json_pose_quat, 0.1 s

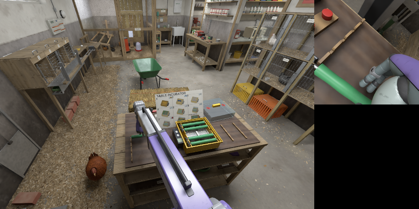R 670 60 932, 30 -3 -95, -95 9 -30, 27, tips 15 27 122, 24 69 123, 6 69 123, -8 31 79, -18 32 70. Base. Camera 39 146 1696, 75 -23 -62, -29 -96 0
{"arm": {"position": [0.670, 0.060, 0.932], "rotation": [0.102, -0.663, 0.732, -0.115], "gripper": 0.027, "thumb": [0.015, 0.027, 0.122], "index": [0.024, 0.069, 0.123], "middle": [0.006, 0.069, 0.123], "ring": [-0.008, 0.031, 0.079], "little": [-0.018, 0.032, 0.070]}, "base": [0.000, 0.000, 0.000]}

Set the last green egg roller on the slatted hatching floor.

{"arm": {"position": [0.669, 0.059, 0.924], "rotation": [0.105, -0.662, 0.733, -0.116], "gripper": 0.030, "thumb": [0.015, 0.025, 0.122], "index": [0.024, 0.070, 0.123], "middle": [0.006, 0.070, 0.123], "ring": [-0.008, 0.031, 0.078], "little": [-0.018, 0.032, 0.071]}}
